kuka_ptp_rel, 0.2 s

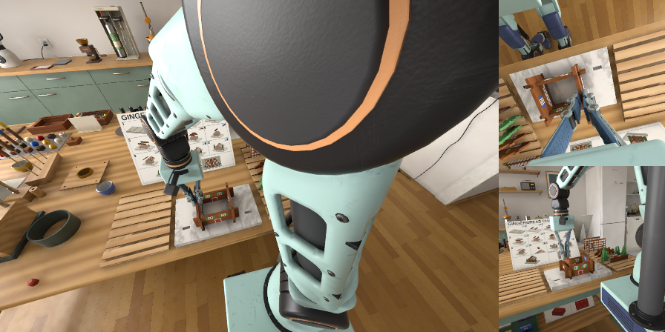R joints -68 8 -34 120 5 53 28, 331 226 914, 0 0 -100, -6 100 0, 7. Torso joints 250. Base. Camera -1 118 1387, 68 -15 -72, -21 -98 0

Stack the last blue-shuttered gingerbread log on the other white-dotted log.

PTP_REL {A1 0.23, A2 0.56, A3 0.17, A4 0.48, A5 0.44, A6 -0.94, A7 -0.37}
GRIP(0.0)
